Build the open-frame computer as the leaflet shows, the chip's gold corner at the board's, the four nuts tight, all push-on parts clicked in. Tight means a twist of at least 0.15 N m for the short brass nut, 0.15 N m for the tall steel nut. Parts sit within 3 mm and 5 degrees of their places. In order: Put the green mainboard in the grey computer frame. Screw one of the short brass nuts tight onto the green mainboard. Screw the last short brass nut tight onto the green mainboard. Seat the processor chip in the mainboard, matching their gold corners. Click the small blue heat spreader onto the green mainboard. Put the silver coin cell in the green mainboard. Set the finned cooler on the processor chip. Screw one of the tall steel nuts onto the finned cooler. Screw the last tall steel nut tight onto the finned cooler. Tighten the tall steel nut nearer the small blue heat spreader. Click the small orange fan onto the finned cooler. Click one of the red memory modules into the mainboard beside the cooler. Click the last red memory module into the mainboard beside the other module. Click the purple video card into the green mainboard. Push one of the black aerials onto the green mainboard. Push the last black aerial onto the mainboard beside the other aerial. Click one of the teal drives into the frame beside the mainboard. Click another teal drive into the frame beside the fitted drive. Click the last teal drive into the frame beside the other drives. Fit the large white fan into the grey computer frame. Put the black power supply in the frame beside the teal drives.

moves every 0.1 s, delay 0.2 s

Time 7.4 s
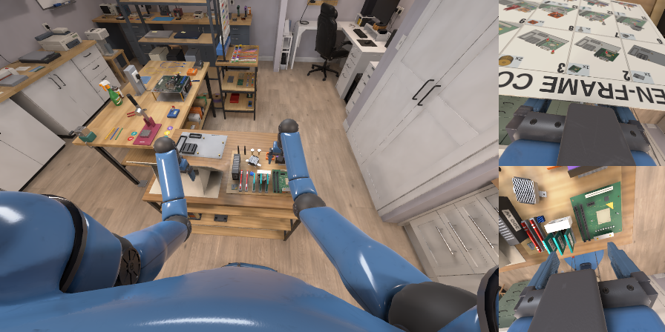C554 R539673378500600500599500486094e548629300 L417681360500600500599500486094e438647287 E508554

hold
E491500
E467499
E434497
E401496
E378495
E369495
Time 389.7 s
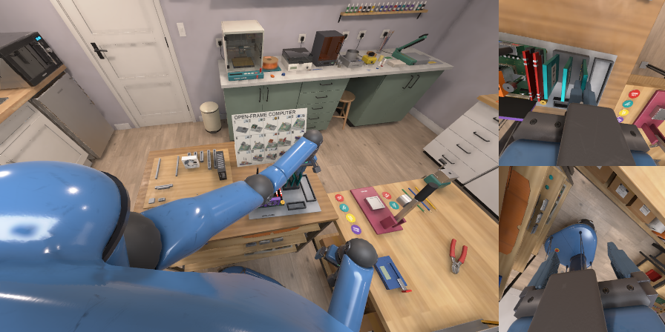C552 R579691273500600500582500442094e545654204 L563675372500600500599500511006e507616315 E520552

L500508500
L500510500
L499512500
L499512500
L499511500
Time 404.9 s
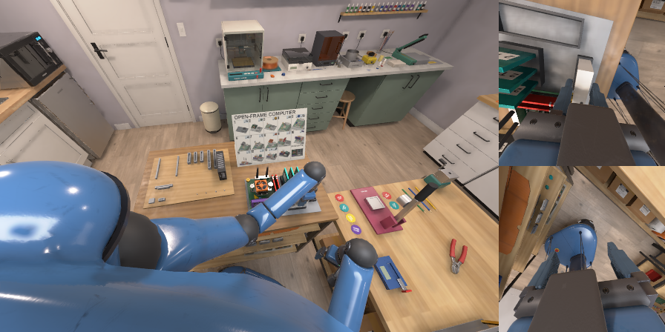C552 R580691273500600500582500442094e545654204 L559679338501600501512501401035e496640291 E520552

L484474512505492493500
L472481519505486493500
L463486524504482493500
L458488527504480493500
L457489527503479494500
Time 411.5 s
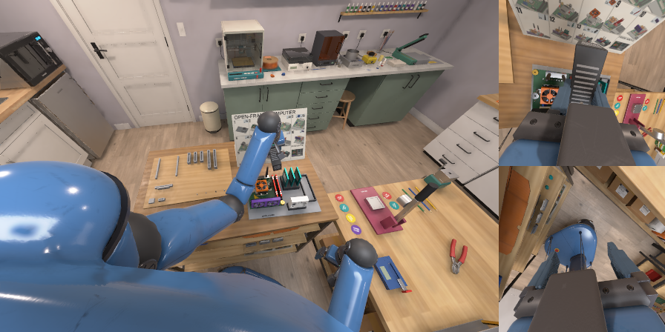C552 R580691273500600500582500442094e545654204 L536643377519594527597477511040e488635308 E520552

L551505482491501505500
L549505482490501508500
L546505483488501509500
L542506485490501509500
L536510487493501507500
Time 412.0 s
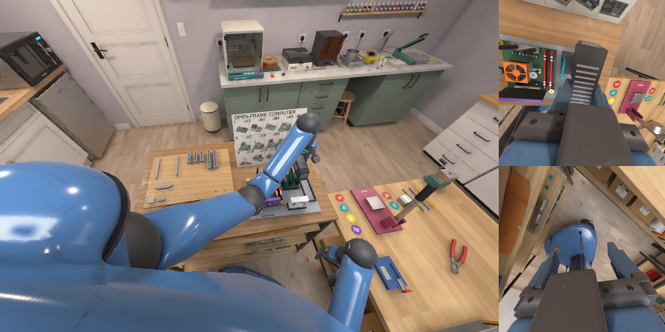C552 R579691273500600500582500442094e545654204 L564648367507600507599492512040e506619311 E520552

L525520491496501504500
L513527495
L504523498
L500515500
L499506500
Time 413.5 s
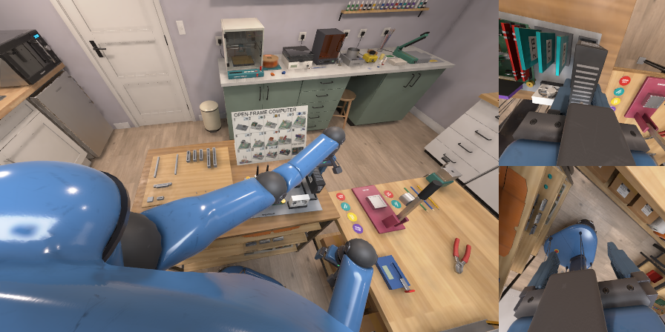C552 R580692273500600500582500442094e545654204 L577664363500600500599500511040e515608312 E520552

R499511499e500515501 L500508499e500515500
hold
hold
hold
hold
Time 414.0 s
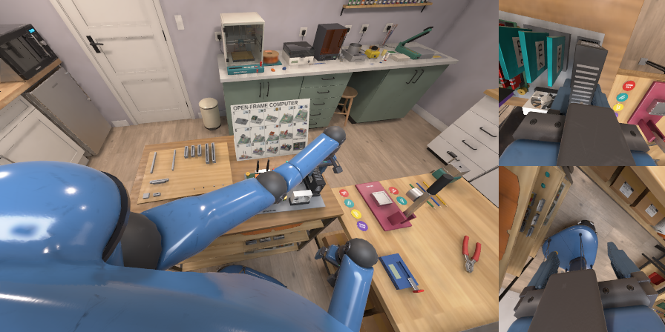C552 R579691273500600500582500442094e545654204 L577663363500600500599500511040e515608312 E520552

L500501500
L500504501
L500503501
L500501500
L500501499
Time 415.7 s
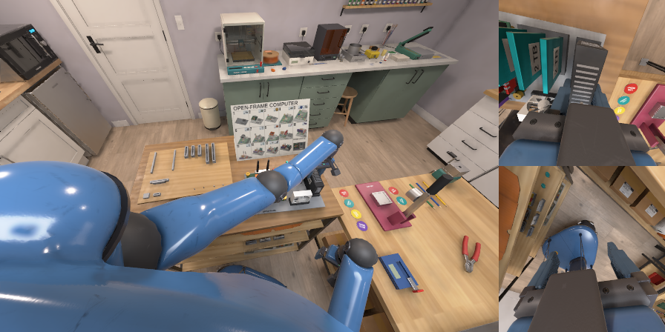C552 R579692273500600500582500442094e545654204 L577667363500600500599500511040e515607312 E520552

hold
L500499499
L500501499
L500502499
L500502500
L500501500
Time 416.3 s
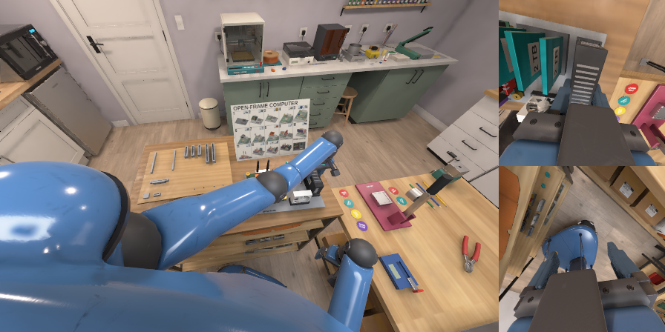C552 R579692273500600500582500442094e545654204 L577669363500600500599500511040e515608312 E520552

L499500499
L499500499
hold
hold
L499502499500501500510
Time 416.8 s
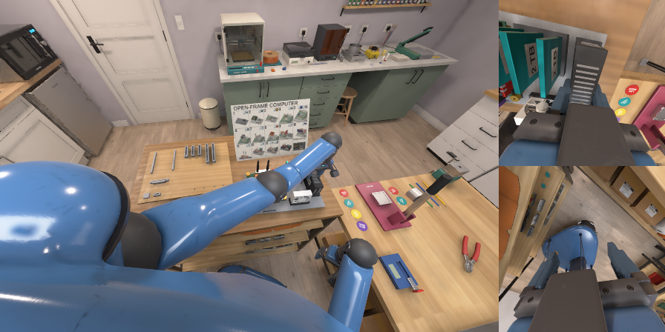C552 R579692273500600500582500442094e545654204 L577670364500600500599500511040e516607312 E520552

hold
hold
hold
hold
hold
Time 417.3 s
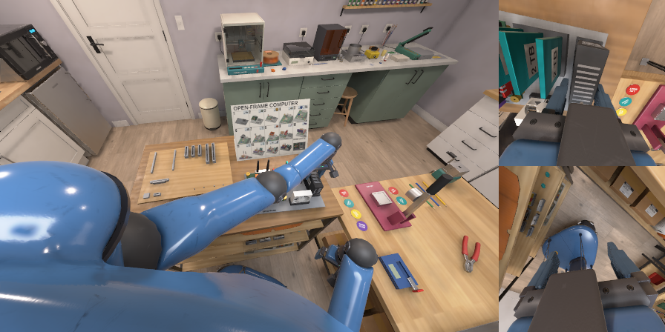C552 R579692273500600500582500442094e545654204 L577670364500600500599500511050e515608312 E520552

hold
R500499500
R500495500e500496500 L500496500e500495500
R500489500e500490500 L500490500e500489500
R500483500e500483500 L500483500e500483500
R500478499e500480500 L500477499e500480500
R500473499e501480501 L500473499e500480500
R500476500e501481501 L500476500e500480500
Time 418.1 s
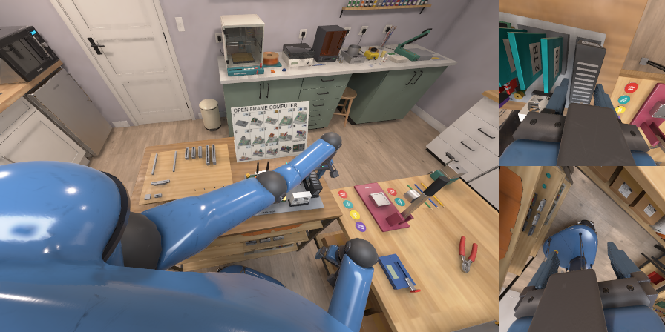C552 R580691273500600500582500442094e545654204 L577670363500600500599500511050e515608312 E520552

R500480500e500481500 L500480500e500480500
R500481500e500480500 L500481500e500481500
R500481500e500480500 L500480500e500480500
R500481500e500480500 L500481500e500480500
R499480500e500480500 L499480500e500480500
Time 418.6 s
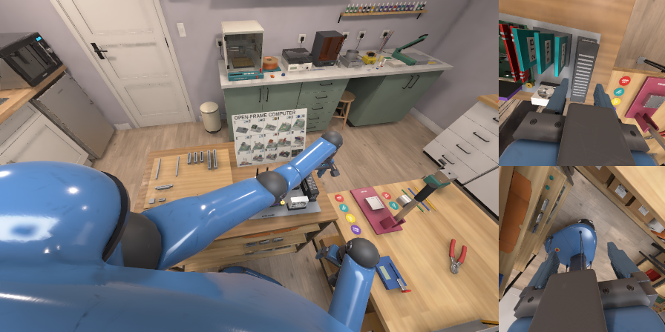C552 R580690273500600500582500442094e546654205 L577668363500600500599500511050e515608312 E520552

R499480500e500480500 L499480500e500480500
R500480500e500480500 L500480500e500480500
R500481500e500480500 L500481500e500480500
R500485500e499480498 L500485500e500480500
R500492499e499485498 L500492499e500486500
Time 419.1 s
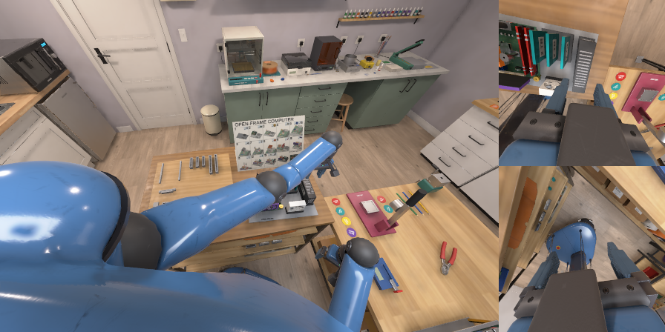C552 R580690273500600500582500442094e546654205 L577669364500600500599500511050e515608312 E520552

hold
hold
hold
R500499501
hold
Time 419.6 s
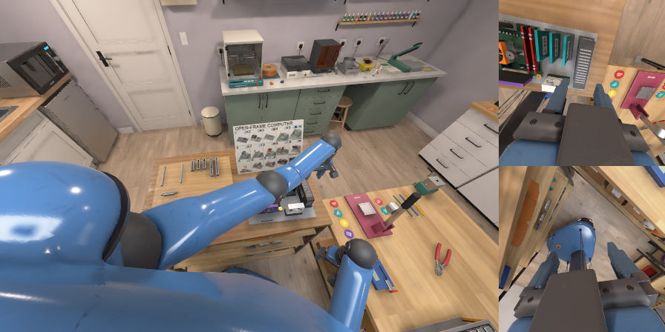C552 R580692273500600500582500442094e545654204 L577670363500600500599500511050e515608312 E520552

L497499501500500500540
L491499501500500500540
L480500502500500500540
L468500503500499500540
L457501505
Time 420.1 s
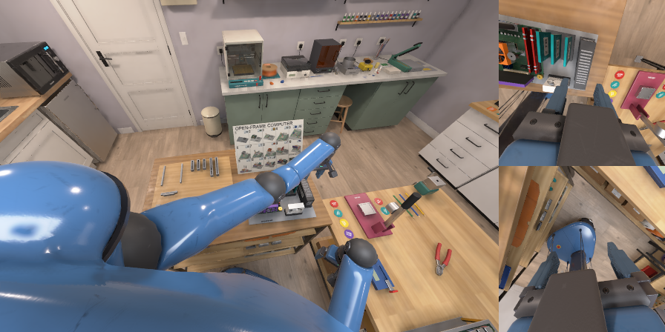C552 R579692273500600500582500442094e545654204 L572670364500600500599500510069e512613311 E520552

L451501505
L449501505
L448502505
L448502505500500500500
L449501506502500499500
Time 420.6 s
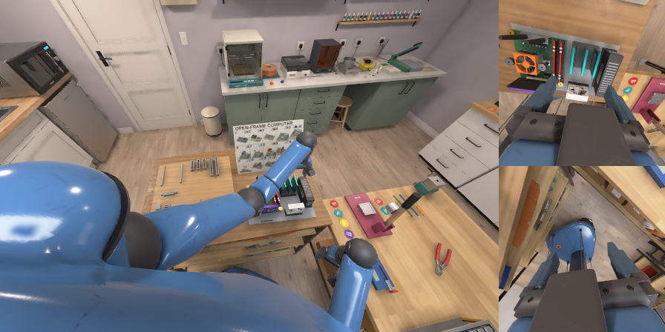C552 R580691273500600500582500442094e546654204 L546671367501600500599499511094e495631308 E520552

L449501507503500499500
L449501507504500498500
L449501507505500498500
L449502506504500499500
L449501506504500500500
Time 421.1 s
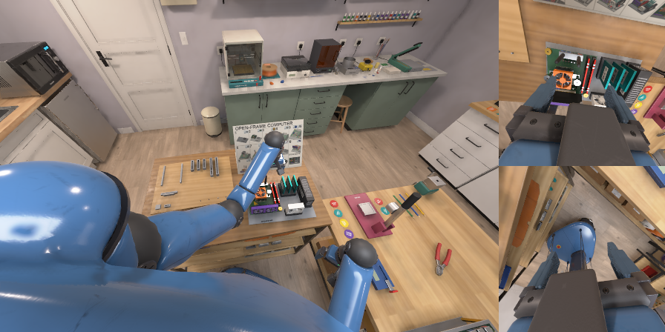C552 R580691273500600500582500442094e546654204 L517672370505600507599495511094e478643302 E520552

L449501506503500501500
L449501506502500501500
L449501506502500501500
L449501506501500502500
L449501506501500502500
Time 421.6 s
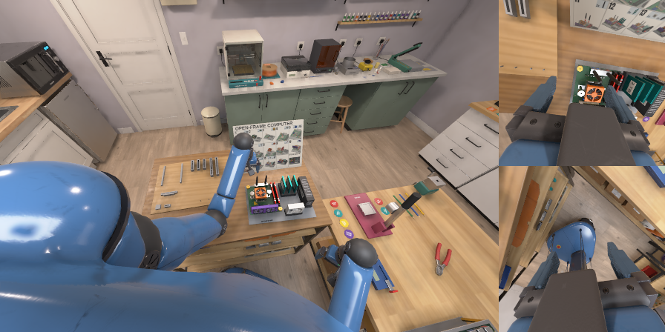C552 R580691273500600500582500442094e545654204 L491672373505599512599494510094e465648297 E520552

L449501505501499502500
L449502505500499503500
L451501505
L455501504500500502500
L464501503499500502500
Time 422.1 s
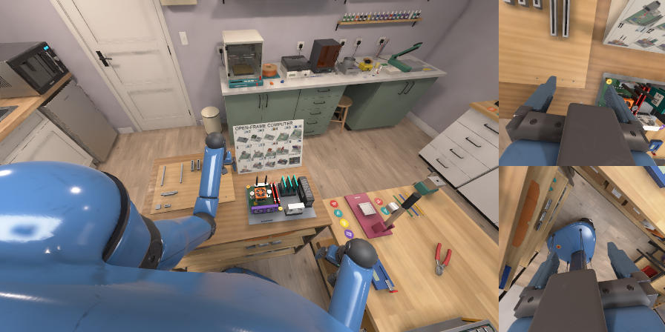C552 R580691273500600500582500442094e546654204 L463673377501599513599497511094e456649297 E520552

L477500502
L488499501499500501500
hold
L500500500
hold
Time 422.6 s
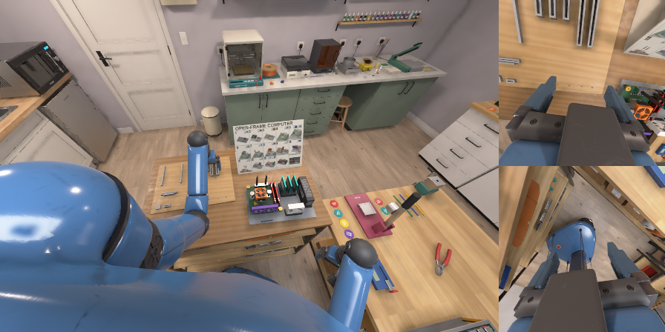C552 R580691273500600500582500442094e546654204 L449673378500599512599499511094e452648298 E520552

hold
hold
hold
L500500501
hold
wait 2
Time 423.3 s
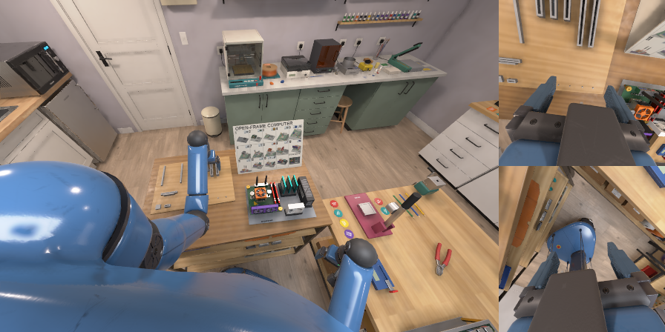C552 R580691273500600500582500442094e546654204 L449674378499599512599499511094e452648298 E520552

hold
hold
hold
hold
hold
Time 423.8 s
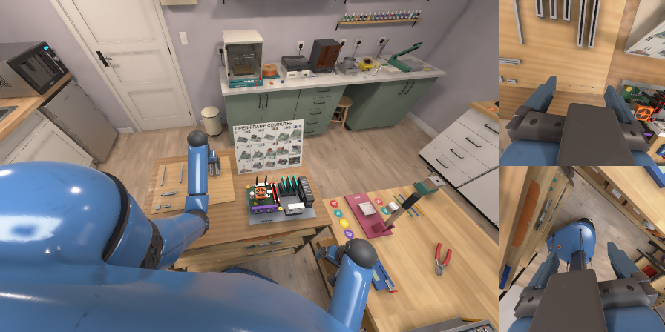C552 R580691273500600500582500442094e546654204 L449674378499599512599499511094e452648298 E520552

hold
hold
hold
hold
hold
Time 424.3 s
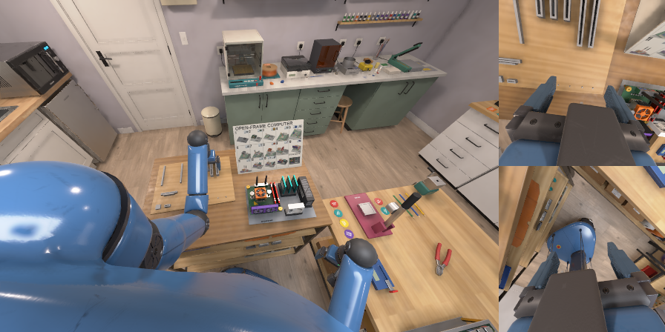C552 R580691273500600500582500442094e546654204 L449674378499599512599499511094e452648298 E520552

done
